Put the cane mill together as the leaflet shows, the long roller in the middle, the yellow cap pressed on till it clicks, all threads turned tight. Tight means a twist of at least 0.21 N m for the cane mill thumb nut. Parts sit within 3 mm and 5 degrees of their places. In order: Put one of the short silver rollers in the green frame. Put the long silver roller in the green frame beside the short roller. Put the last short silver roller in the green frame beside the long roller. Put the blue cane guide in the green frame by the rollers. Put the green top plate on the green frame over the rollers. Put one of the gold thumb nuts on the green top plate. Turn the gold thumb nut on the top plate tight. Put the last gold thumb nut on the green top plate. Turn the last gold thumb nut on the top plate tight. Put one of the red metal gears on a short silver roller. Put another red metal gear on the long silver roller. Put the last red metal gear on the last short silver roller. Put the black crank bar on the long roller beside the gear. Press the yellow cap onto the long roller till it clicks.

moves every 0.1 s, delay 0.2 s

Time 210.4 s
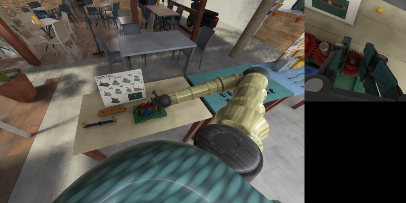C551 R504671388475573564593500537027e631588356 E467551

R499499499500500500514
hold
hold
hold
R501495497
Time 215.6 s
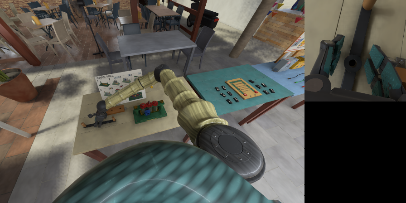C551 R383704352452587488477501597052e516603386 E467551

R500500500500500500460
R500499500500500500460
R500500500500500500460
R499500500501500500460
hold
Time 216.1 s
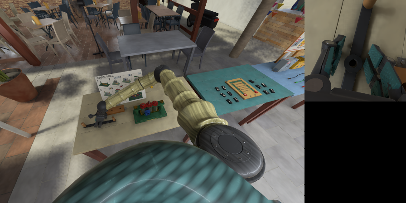C551 R383704352452587488477501597033e516603386 E467551

hold
hold
hold
R502489499
R508478498
R522472495
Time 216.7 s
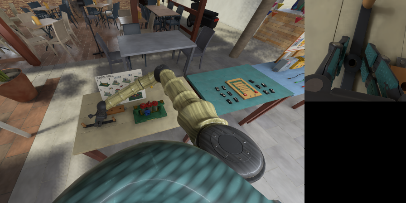C551 R383704352452587488477500597034e516602387 E467551

R539472492
R548474490499499500500e546487508
R549476490
R549479489
R549478489
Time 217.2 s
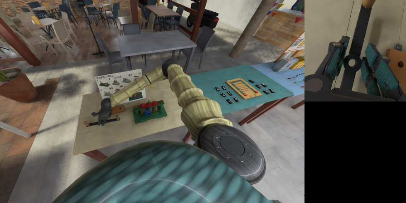C551 R400691349451587488477500597034e536594391 E467551

R549477492500499499500
R550477495e551485498
R550478500
R550478505500499500500
R549476510
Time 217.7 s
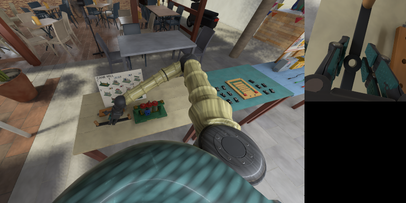C551 R427680345452587488476500597034e563586390 E467551

R547475515e558479486
R544477520e556483483
R543478525499499499500e553485480
R541478529e552487479
R538477533
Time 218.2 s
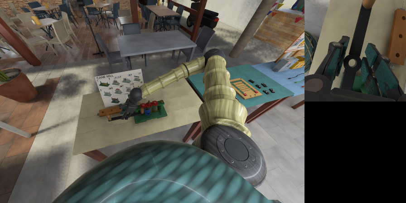C551 R452668353451586488475500597034e593576382 E467551

R537477534
R536478535
R536478535
R537480534
R538490529500499500500
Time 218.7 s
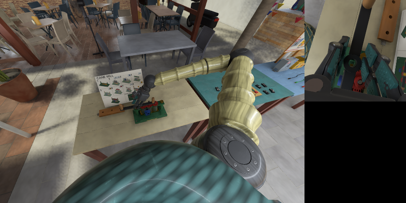C551 R472657370452586486474501597034e617572369 E467551

R536501523
R525511514
R511515505
R503510501
R500501500501500499500
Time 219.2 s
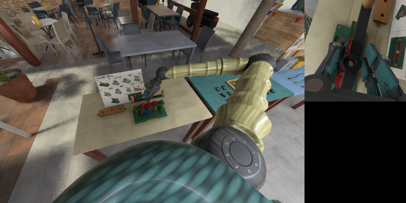C551 R489657382451586486473501596034e628574360 E467551

R500497499
hold
hold
hold
hold
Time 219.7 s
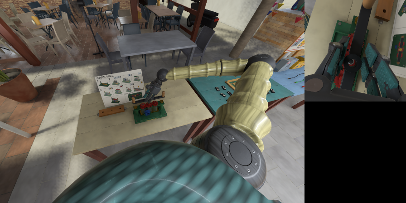C551 R489659382452587486473500596034e628574360 E467551

R499497499
hold
hold
hold
R500499499
R500501498
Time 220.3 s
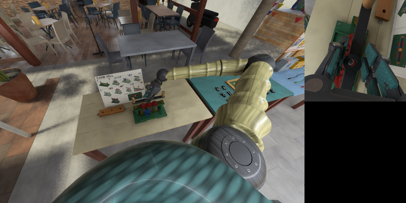C551 R489659382452587486473500596034e628574360 E467551

R500502498
R500503498
R500503499
R500503499
R500503499
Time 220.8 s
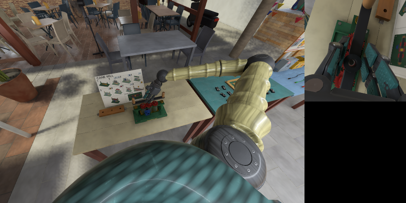C551 R489661382452587486473500596034e627574361 E467551

R500504499
R500503499
R500503499e500504501
R500503499
R500503499
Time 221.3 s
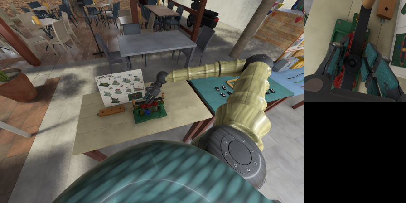C551 R489664382452587486473500596034e627575361 E467551

R500502500
R500503499
R500503499
R500503499
R500503499
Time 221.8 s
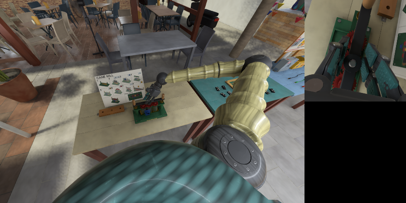C551 R489666382452587486473500596034e626575362 E467551

R500504500
R500502500
hold
hold
R500499499
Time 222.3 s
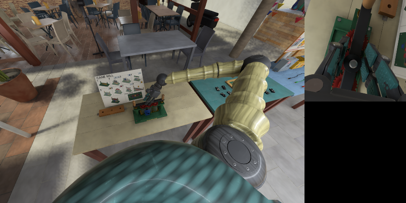C551 R489668382452587486473500596034e626575362 E467551

R499499499500500500516
hold
hold
hold
R500498500
R502489500
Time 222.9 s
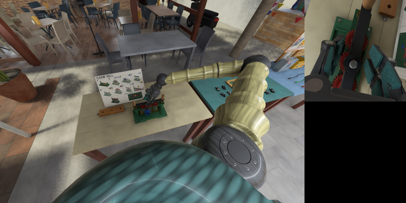C551 R489668382452587486473500596050e626575362 E467551

R504477501500501500500
R504466504501506500500
R503460509501511501500
R503469516501515502500
R504483523501517503500
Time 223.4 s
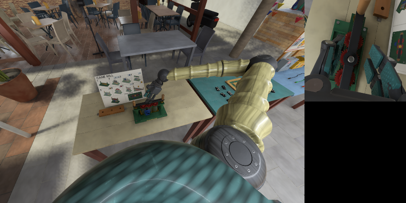C551 R491654384450586491482499598050e631573358 E467551

R506500531501518503500
R507513536501518502500
R507518538502518502500
R507518539502518503500
R506516539502518503500
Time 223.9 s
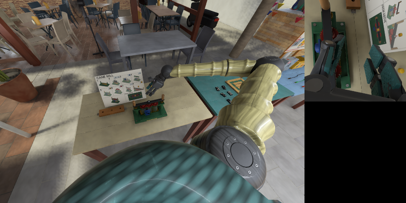C551 R494655401447584510514497599050e633574355 E467551

R505515539502518502522
R503514540502518502500
R502513541503518502500
R500511542503518502500
R500511542502518502500
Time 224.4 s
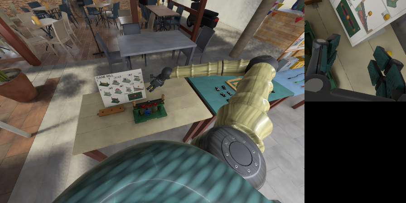C551 R497663423450581530546496589072e629574360 E467551

R499511542502518502500
R499510542502518502500
R499511541503519502500
R499513539503519502500e480515513
R500516536502518502500e480517513
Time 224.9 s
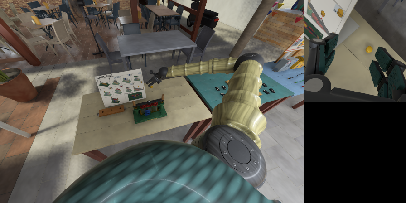C551 R497669446460578547573496568072e618576368 E467551

R501520533502518502500e480516512
R499523529503518503500
R499527524502518502500
R500530519502517502500
R500529515502516502500
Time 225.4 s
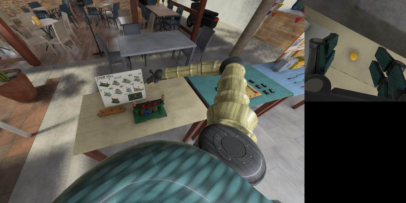C551 R497681463475575561592499540072e606586375 E467551

R501525510502512501500
R500518505502509500500
R499509501501505500500
R499502500
hold
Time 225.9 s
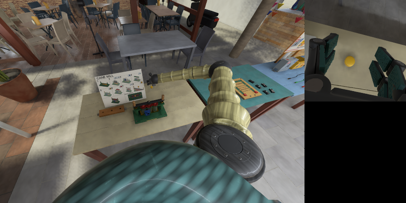C551 R498693468486573566598500521072e598592378 E467551

hold
hold
R498509501500500500470
R498517503
R498521504500499500500
R498520504
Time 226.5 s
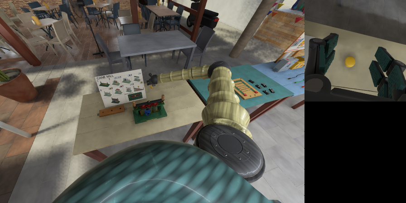C551 R497695469486573566598500521069e595594379 E467551

R499517500
R500512499
R500505499
hold
hold
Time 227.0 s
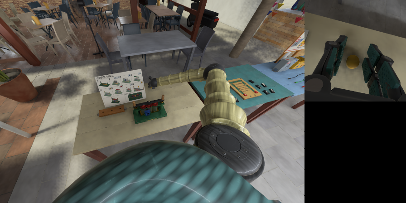C551 R497705470485573566598500522042e592598380 E467551

R500500500500500500460
R499500500500500500460
R499499499500500500460
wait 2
R500500500500500500468
hold
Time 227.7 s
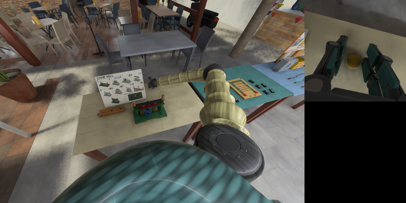C551 R497705470485573566598500522024e592598380 E467551

hold
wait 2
R500489498
R499479493
R498472480500499500500
R497471467500498500500
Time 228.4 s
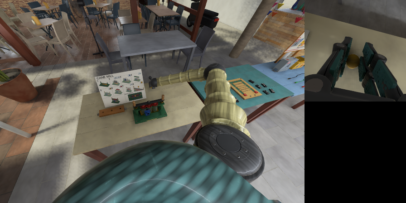C551 R497700469485573566598500522024e594596379 E467551

R497471459500497500500e526490489
R497473457500497500500
R497475456500498500500
R496474455500498500500
R496474455500497500500
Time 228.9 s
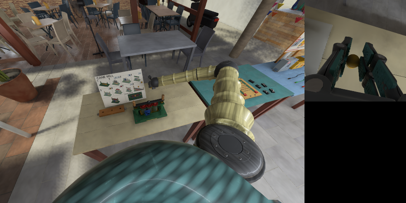C551 R496685448482573566597500526024e607589374 E467551

R496475456500497500500
R497474456499497500500
R497474456499497499500
R496475455
R496475455500498500500e511498492
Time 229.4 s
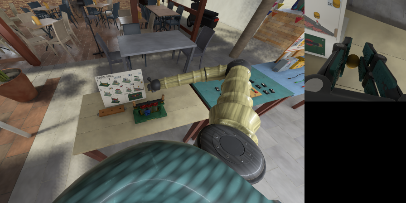C551 R494671424479573564595500531024e616584369 E467551

R496474456500497500500
R497474456500497500500
R497474456500498500500
R496477455500497500500
R496487458
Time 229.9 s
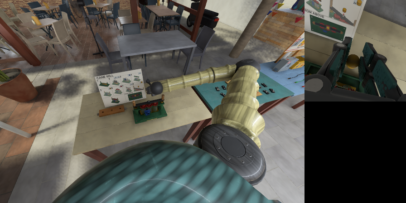C551 R493657400476573564594500535024e622582365 E467551

R497499462500498499500
R498510475
R498515489499499500500
R499510497
hold
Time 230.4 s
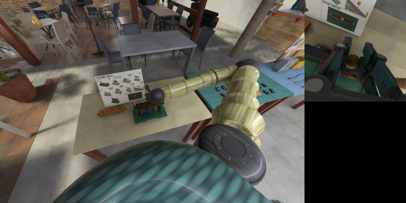C551 R492657385474573563592500538024e621583366 E467551

R500500499
R499500499
hold
hold
R499501500
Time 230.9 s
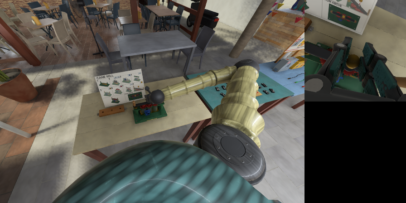C551 R492658384474574562592500539024e621583366 E467551

R499503500
R499504500
R499504500
R500505500
R500505499
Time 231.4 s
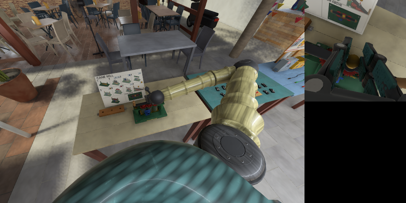C551 R491660384474574562592500539024e620584366 E467551

R500505499
R499506500
R499508500
R499508501
R499505500
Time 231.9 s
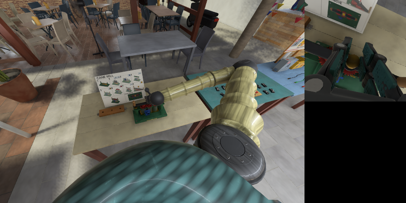C551 R492662384474574562592500538024e620584367 E467551

R499506500
R499508500e499505500
R499510501e499508499
R499501501500500500500
hold
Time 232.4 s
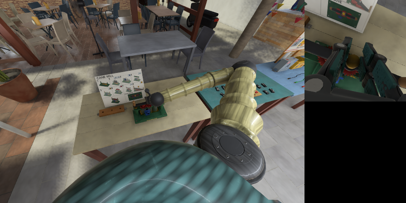C551 R492663385474573563592500538024e620586367 E467551

hold
R499500500
hold
hold
R499499500
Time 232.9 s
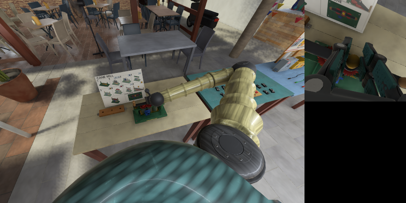C551 R492663384474573563592500538024e620586366 E467551

R499497500
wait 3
R499499499
R499500499500500501522
hold
R499500500500500500500
hold
R500498499
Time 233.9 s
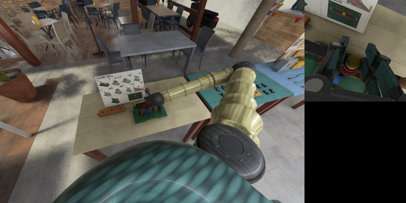C551 R491663384474573563592500538046e620586366 E467551

R501489497
R502478495499500500500
R501468496494500498500
R500464499489500495500
R498468502485500493500
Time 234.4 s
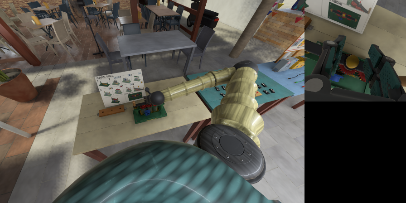C551 R492657383474575561592500538046e622582365 E467551

R497473504483500493510
R497474505482500492500
R497476504482500492500
R497482503483500493500
R498491503485500494500
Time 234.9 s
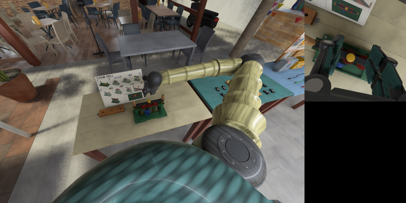C551 R492641385484591537592500539056e619573367 E467551

R498499502488500495500
R498504500492500496500
R499504500496500498500
hold
hold
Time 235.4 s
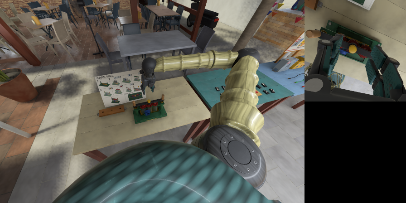C551 R491639385493598516592500539056e614571371 E467551

hold
hold
hold
R500500500
R501500500
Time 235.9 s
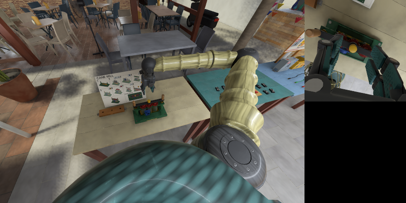C551 R491639386493598516592501539056e614571371 E467551

hold
hold
hold
hold
hold
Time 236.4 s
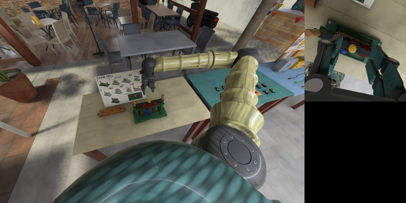C551 R491639386493598516592501539056e615571370 E467551

hold
hold
hold
hold
hold
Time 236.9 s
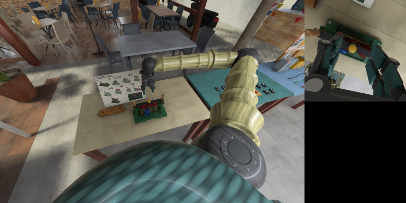C551 R491639386493598516592501539056e615571370 E467551

done
